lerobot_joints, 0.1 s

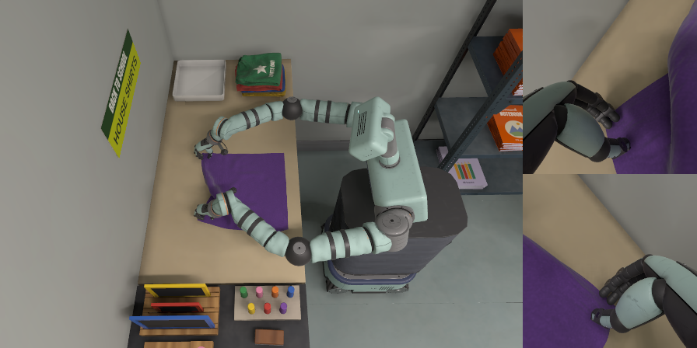R joints 98 40 -57 50 79 -75 53, 795 -182 813, 0 0 -100, 100 0 0, 16, tips 13 25 104, 18 53 105, 4 53 105. L joints 101 38 -65 58 83 -73 56, 767 93 812, 0 0 -100, -98 18 0, 22, tips 12 -21 104, 18 -56 105, 4 -56 105. Torso joints 92. Base. Camera 543 697 2129, 1 -52 -86, -100 0 -1
{"right_j1.pos": 97.5, "right_j2.pos": 39.8, "right_j3.pos": -56.9, "right_j4.pos": 49.6, "right_j5.pos": 79.2, "right_j6.pos": -75.1, "right_j7.pos": 53.0, "right_grip.pos": 19, "right_thumb_x.pos": 12.5, "right_thumb_y.pos": 25.1, "right_thumb_z.pos": 104.3, "right_index_x.pos": 17.9, "right_index_y.pos": 53.2, "right_index_z.pos": 105.1, "right_middle_x.pos": 3.6, "right_middle_y.pos": 53.4, "right_middle_z.pos": 105.1, "left_j1.pos": 100.8, "left_j2.pos": 37.5, "left_j3.pos": -64.9, "left_j4.pos": 58.0, "left_j5.pos": 82.9, "left_j6.pos": -72.8, "left_j7.pos": 56.1, "left_grip.pos": 28, "left_thumb_x.pos": 12.4, "left_thumb_y.pos": -21.2, "left_thumb_z.pos": 104.2, "left_index_x.pos": 17.9, "left_index_y.pos": -55.8, "left_index_z.pos": 105.2, "left_middle_x.pos": 4.0, "left_middle_y.pos": -56.3, "left_middle_z.pos": 105.1, "t1.pos": 91.9, "forward.pos": 0.0, "left.pos": 0.0, "turn_left.pos": 0.0}

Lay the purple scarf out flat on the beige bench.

{"right_j1.pos": 97.6, "right_j2.pos": 39.6, "right_j3.pos": -56.9, "right_j4.pos": 49.2, "right_j5.pos": 79.2, "right_j6.pos": -75.0, "right_j7.pos": 52.8, "right_grip.pos": 20, "right_thumb_x.pos": 12.6, "right_thumb_y.pos": 24.7, "right_thumb_z.pos": 104.6, "right_index_x.pos": 18.0, "right_index_y.pos": 53.4, "right_index_z.pos": 105.5, "right_middle_x.pos": 3.6, "right_middle_y.pos": 54.1, "right_middle_z.pos": 104.8, "left_j1.pos": 101.2, "left_j2.pos": 37.5, "left_j3.pos": -66.0, "left_j4.pos": 57.3, "left_j5.pos": 81.2, "left_j6.pos": -74.9, "left_j7.pos": 62.7, "left_grip.pos": 28, "left_thumb_x.pos": 12.9, "left_thumb_y.pos": -21.9, "left_thumb_z.pos": 104.0, "left_index_x.pos": 16.9, "left_index_y.pos": -56.8, "left_index_z.pos": 105.2, "left_middle_x.pos": 3.0, "left_middle_y.pos": -57.3, "left_middle_z.pos": 105.1, "t1.pos": 91.6, "forward.pos": 0.0, "left.pos": -0.1, "turn_left.pos": 0.0}
